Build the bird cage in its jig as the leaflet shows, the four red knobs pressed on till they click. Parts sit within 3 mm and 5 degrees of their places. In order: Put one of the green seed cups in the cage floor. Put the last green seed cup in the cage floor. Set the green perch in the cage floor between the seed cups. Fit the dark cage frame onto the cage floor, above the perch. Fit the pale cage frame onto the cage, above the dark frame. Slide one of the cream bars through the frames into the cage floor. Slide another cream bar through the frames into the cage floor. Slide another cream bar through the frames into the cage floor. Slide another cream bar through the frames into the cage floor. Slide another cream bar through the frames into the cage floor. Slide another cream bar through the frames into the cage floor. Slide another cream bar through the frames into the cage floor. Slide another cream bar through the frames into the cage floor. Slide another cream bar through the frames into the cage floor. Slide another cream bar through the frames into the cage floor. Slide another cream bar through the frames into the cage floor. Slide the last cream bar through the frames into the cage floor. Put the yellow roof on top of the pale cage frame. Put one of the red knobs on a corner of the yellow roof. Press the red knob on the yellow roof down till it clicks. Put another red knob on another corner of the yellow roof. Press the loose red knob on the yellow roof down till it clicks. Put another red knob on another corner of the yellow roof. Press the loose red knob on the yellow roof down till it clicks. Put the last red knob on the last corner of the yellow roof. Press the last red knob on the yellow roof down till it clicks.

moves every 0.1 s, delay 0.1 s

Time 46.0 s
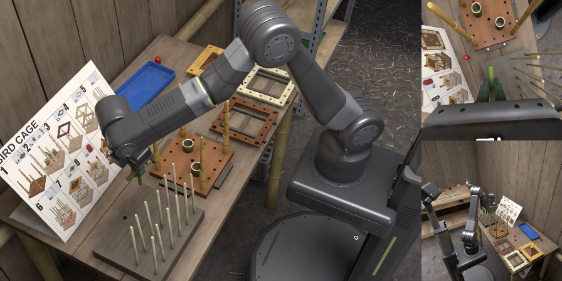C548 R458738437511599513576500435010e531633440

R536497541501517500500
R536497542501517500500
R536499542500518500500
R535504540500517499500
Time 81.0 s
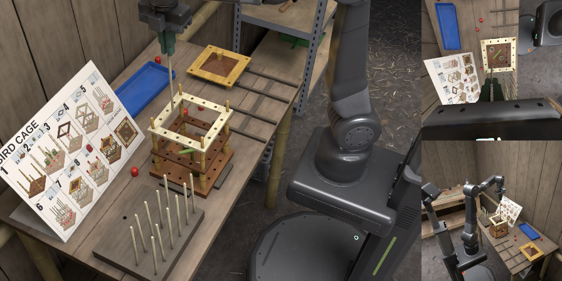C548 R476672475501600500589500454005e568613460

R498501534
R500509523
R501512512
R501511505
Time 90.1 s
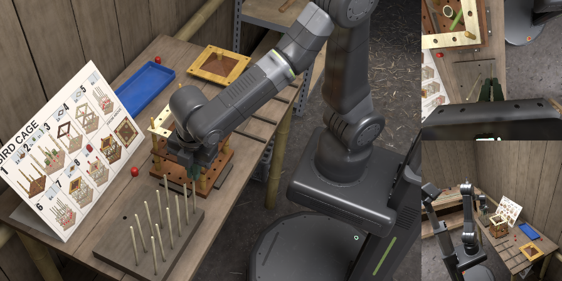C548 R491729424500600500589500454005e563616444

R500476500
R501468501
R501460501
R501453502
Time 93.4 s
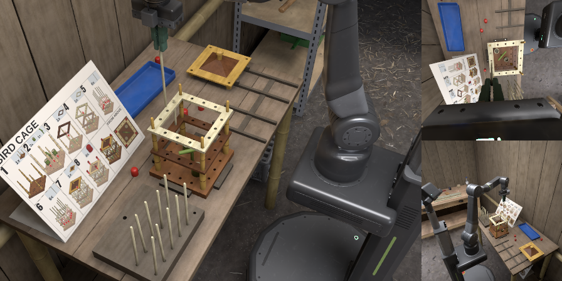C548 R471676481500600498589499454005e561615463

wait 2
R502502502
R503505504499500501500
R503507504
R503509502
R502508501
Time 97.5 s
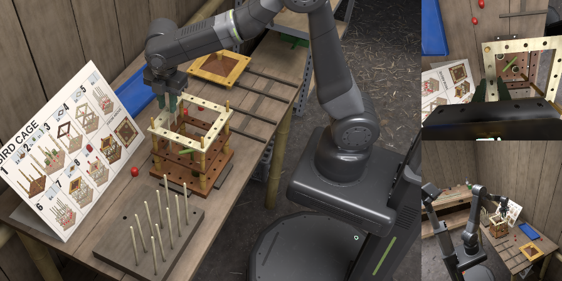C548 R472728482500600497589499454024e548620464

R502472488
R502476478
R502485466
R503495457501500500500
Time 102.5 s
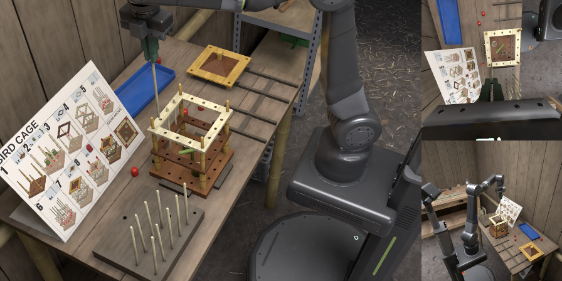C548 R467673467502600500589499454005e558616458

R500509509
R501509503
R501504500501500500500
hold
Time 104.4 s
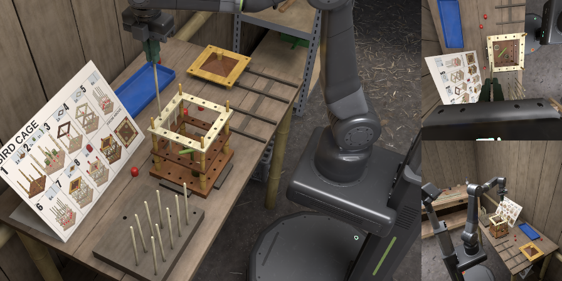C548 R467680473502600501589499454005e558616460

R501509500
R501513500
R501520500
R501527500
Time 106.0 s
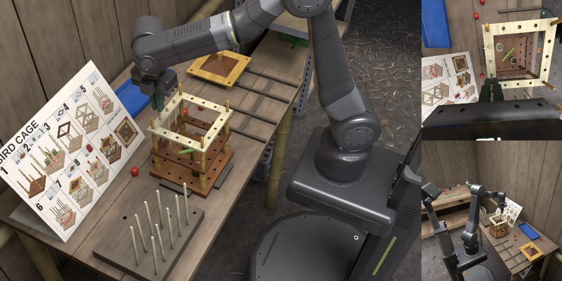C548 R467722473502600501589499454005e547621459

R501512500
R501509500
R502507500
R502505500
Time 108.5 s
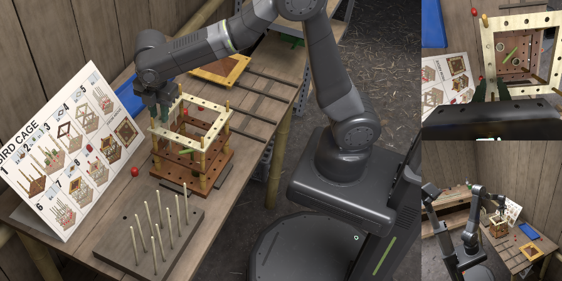C548 R467728473502600502589499454024e545622459

R505472489
R508476479
R512485468499499501500
R516494459
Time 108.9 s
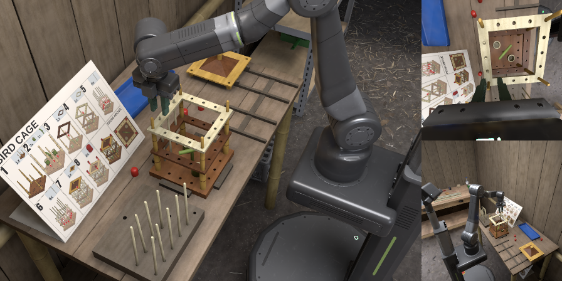C548 R469718468501600502589499454024e551619458

R518500454
R518502452
R517503451
R517503451
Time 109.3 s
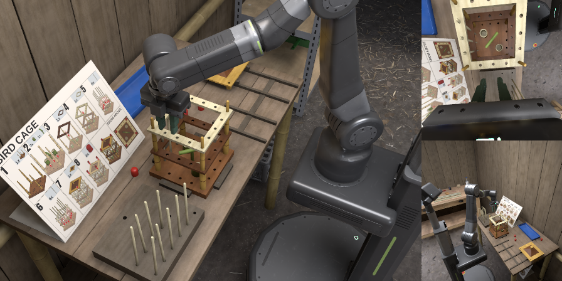C548 R476717448501600501589500455024e558616452

R518503452499500500500
R517502453
R516505458
R513509466499500501500
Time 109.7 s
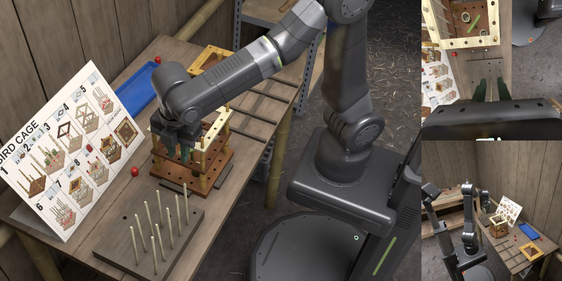C548 R483718427500600501589500455024e562616446

R509514477
R505520489499500500500
R502521496
R501516500
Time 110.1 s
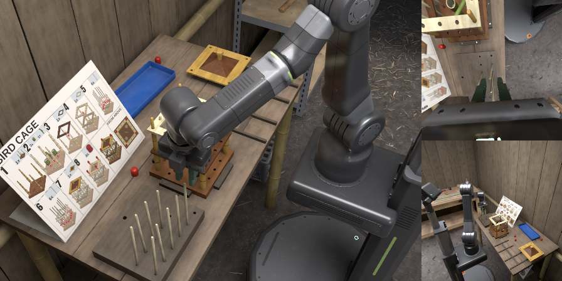C548 R487725416500600501589501455024e561617441

R501509501
hold
R500500501
hold
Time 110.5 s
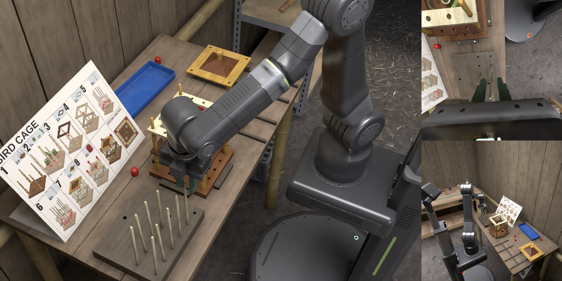C548 R487729416500600500589500455024e559618440

R501500501
R501500501500500500475
hold
hold
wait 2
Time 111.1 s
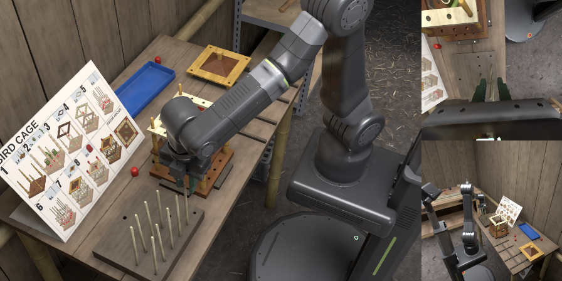C548 R487730416500600500589500455024e559618440

hold
hold
hold
R501496500
R501491500
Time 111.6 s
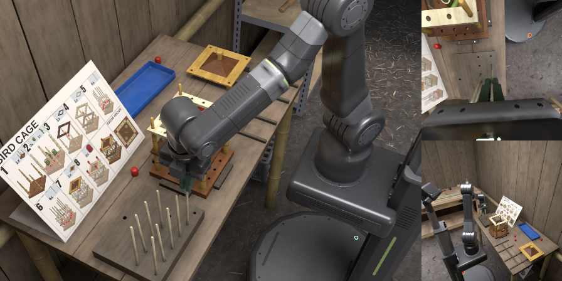C548 R487729416500600500589500455005e559618440

R501484501
R501477501
R500469502
R499461505
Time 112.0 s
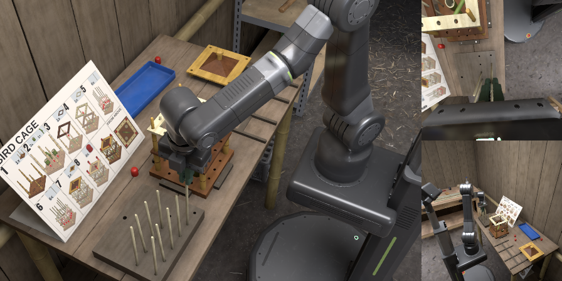C548 R487721416500600500589500455005e562616442

R497457512
R494455520
R490458528
R487464535501501499500
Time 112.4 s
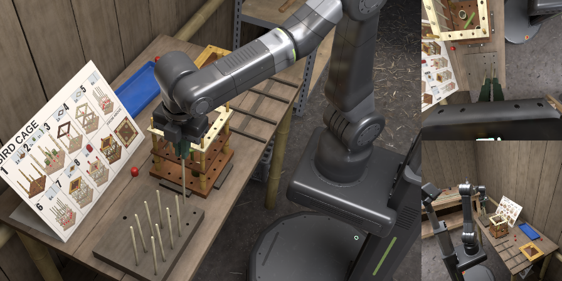C548 R485702422500600500589500455005e568614447

R486469540
R485471543
R485472544501500500500
R485473543
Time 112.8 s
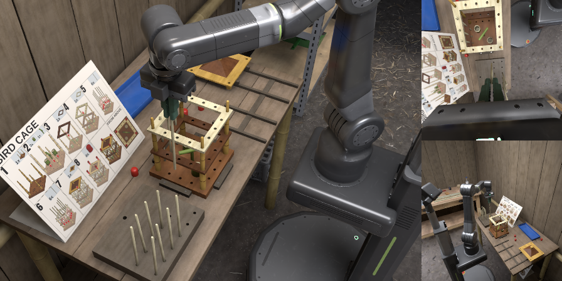C548 R479690437501600500589500454005e568613452

R486475540501500499500
R488478535
R491484527501500500500
R495489518
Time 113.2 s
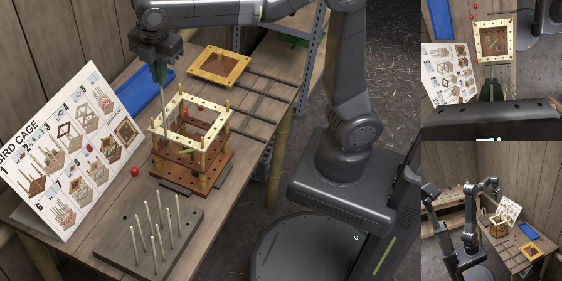C548 R472679456502600501589499454005e564614455

R498494509501500500500
R500497504
R501499501
hold
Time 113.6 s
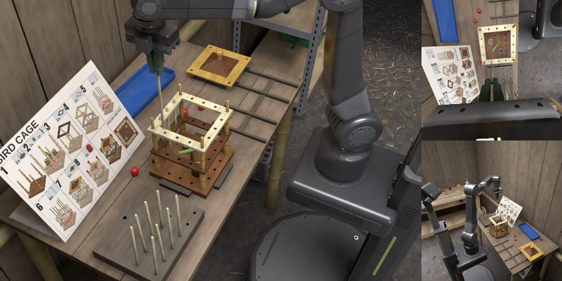C548 R470676459502600502589499454005e562615456

hold
R501500500
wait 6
R502501503
R503504505
R503507504499500500500
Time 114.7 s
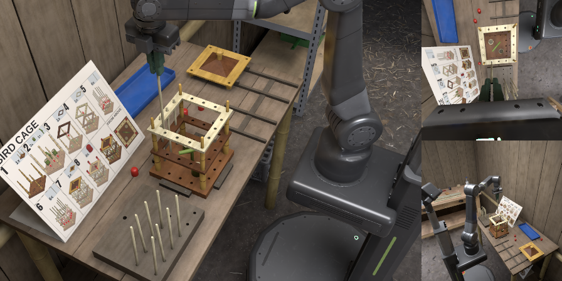C548 R470677460502600502589499454005e562615456

R502509502
R502508502
R502508501
R501509500500500501500
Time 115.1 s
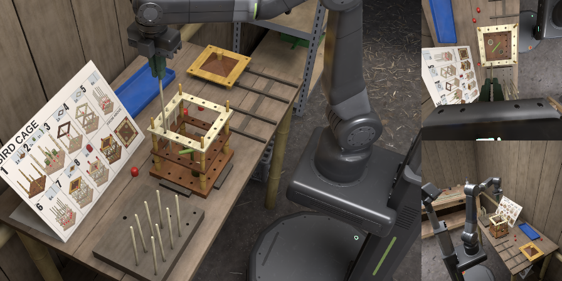C548 R471681461502600501589499454005e562615457

R501512500
R501520501
R501528501
R501532500
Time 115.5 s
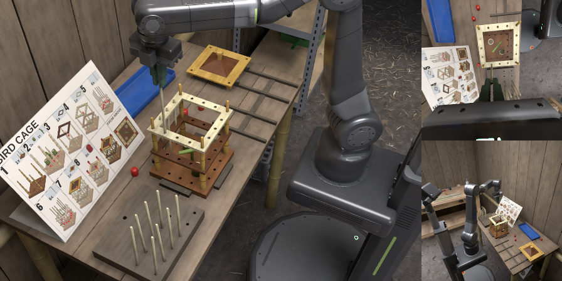C548 R471689461501600501589499454005e562615457

R501532500
R501527500
R501521501
R502519501
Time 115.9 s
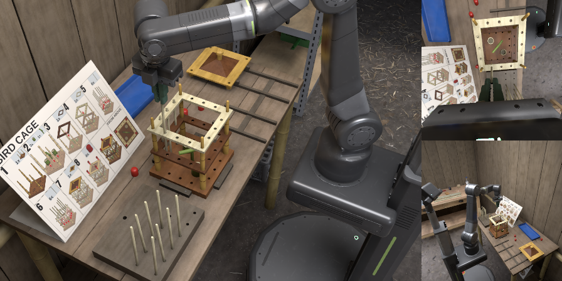C548 R471702461501600501589499454005e559616456

R502520500
R501525500
R501530500
R501532500
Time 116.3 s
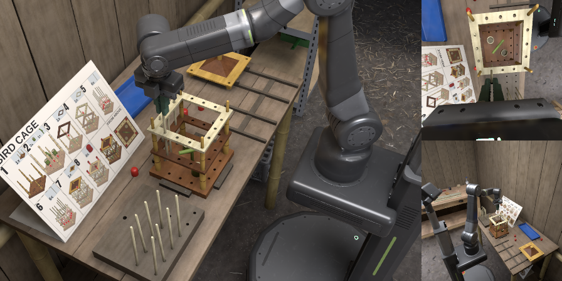C548 R471712461501600501589499454005e556617456

R501531500
R501524501
R501518501
R501512500
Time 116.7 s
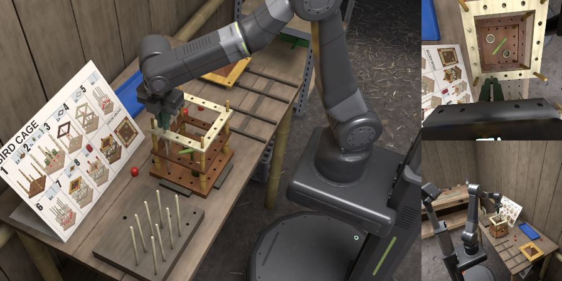C548 R471724461501600501589499454005e551619455

R501509500
R502507500
R502506501
hold
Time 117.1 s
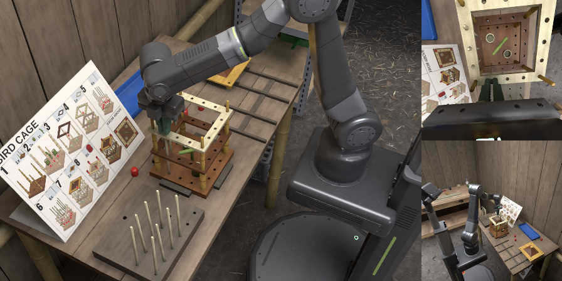C548 R471729461501600501589499454005e548620455

R501500500
hold
hold
R501499500500500500519
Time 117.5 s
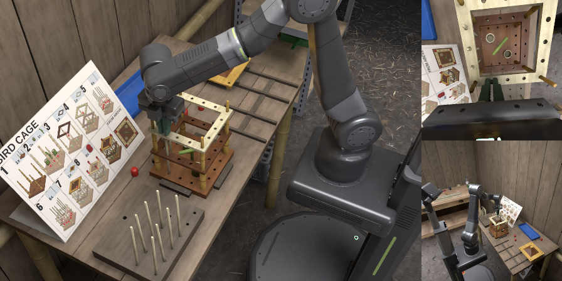C548 R471730461501600502589500454005e548620455

hold
hold
hold
R501499501
R501495501
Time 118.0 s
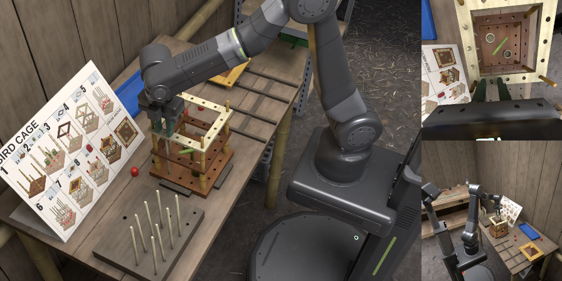C548 R471730461501600502589500454024e548620455

R501489500
R501481496
R501477490
R500480478
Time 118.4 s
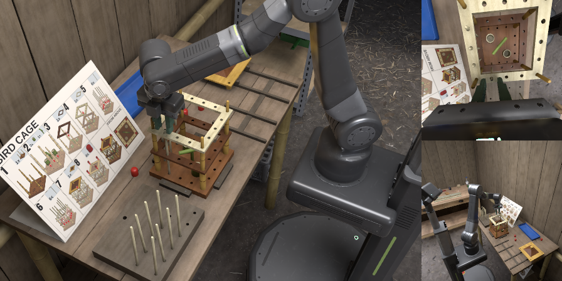C548 R471725460501600502589500454024e550619455

R500486467499500500500
R500490457
R499491452499500501500
R499492450
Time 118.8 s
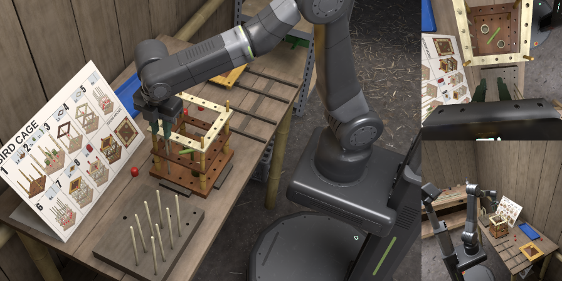C548 R470718446501600501589499454024e553619451

R499492450
R499494452
R500499455
R500510465499500501500
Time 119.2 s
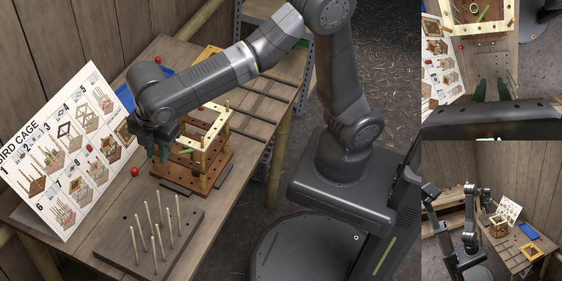C548 R470715424500600501589500454024e553620443

R500520476
R500525487
R500526495
R501520500
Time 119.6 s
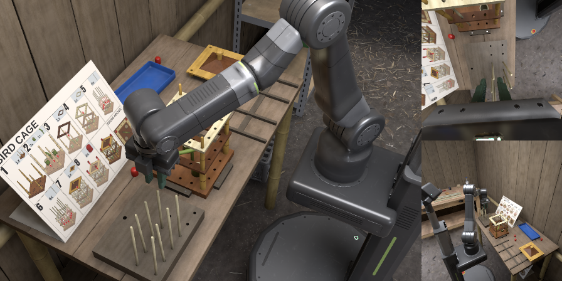C548 R469723412500600501589500454024e549623437

R501513501
R501506501
hold
hold
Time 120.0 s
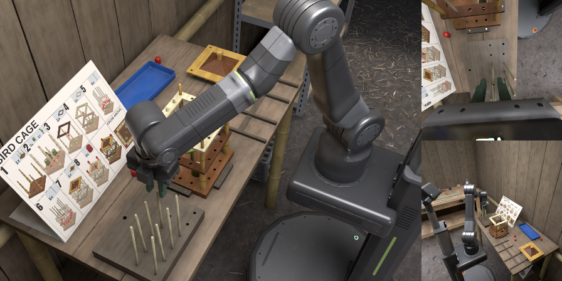C548 R469730412500600500589500454024e546624435

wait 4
R500499501
hold
hold
hold
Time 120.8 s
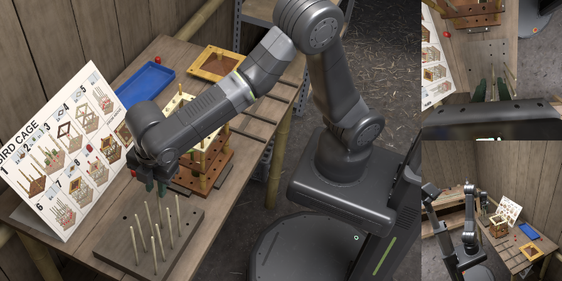C548 R469730412500600500589500454024e546624435

R501500500500500500475
hold
hold
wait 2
R501499501
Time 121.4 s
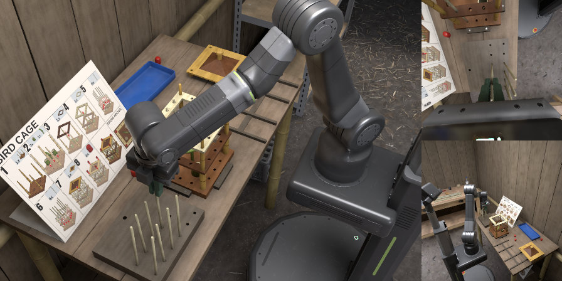C548 R469730412500600500589500454006e546625435

R501496501
R501491501
R501484501
R501477501
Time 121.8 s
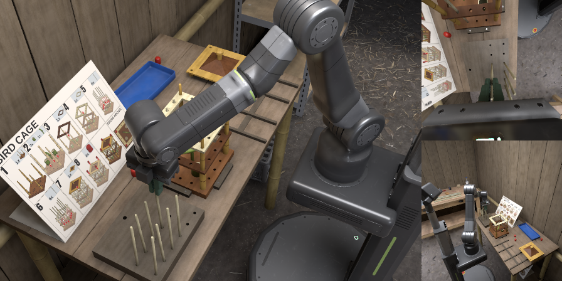C548 R469728412500600500589500454005e547624436

R502469502
R503462505
R503457511
R505455519
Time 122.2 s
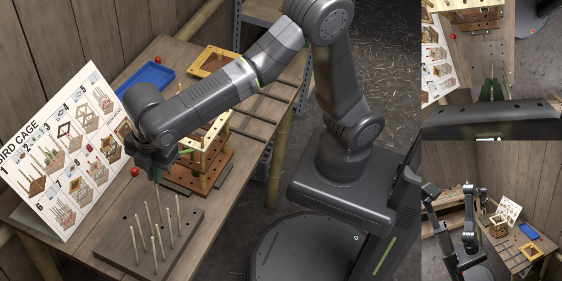C548 R469715413500600500589500454005e552621439

R507457528499500500500
R509462535
R510468540
R511471543500500500500
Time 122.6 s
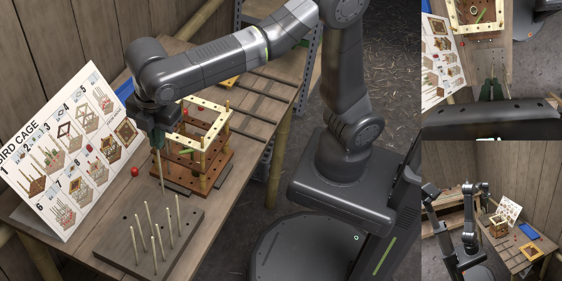C548 R472697425499600499589500454005e560616446

R511472544
R512472544500500500500
R511475541
R509478536500500500500
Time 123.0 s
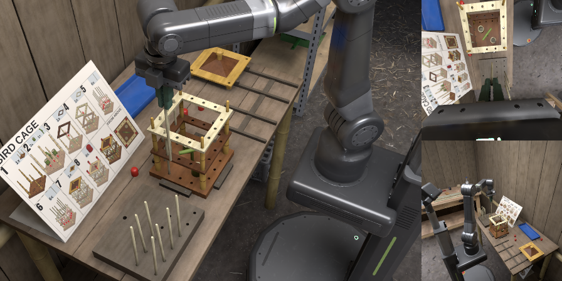C548 R476684443499600498589500454005e568613454

R506483527
R505488517500500500500
R503494509
R502498504
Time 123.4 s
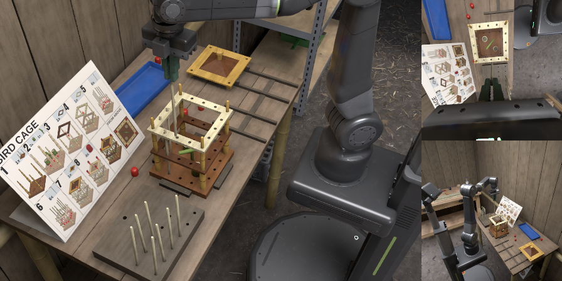C548 R479677455499600498589500454005e572612457

hold
hold
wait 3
R501503502
R502506503
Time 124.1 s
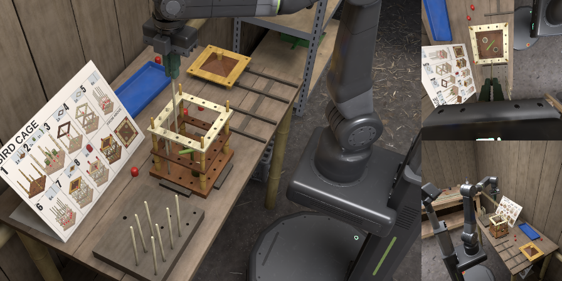C548 R479677456499600498589500454005e572612457

R502508503500500501500
R501508502
R501508501
R501508500
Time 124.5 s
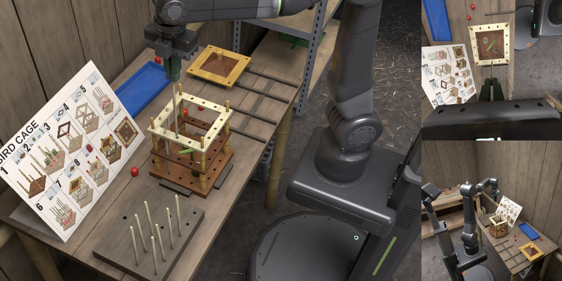C548 R480680457498600498589500454005e573612458

R501509500
R501513500
R501521500
R501529501
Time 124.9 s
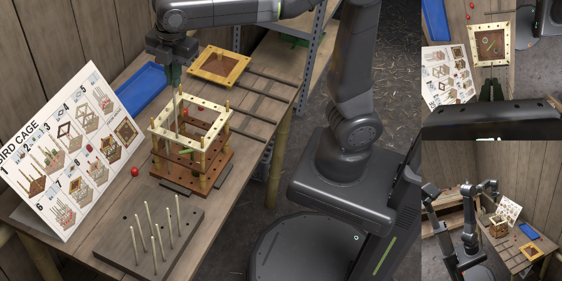C548 R480685457499600498589500454005e572612458

R501532501
R501531500
R501526500
R501521500
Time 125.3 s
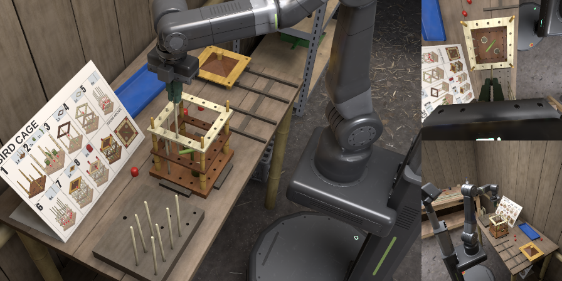C548 R480698457499600498589500454005e569613457

R501519500
R501520500
R501526501
R501531501
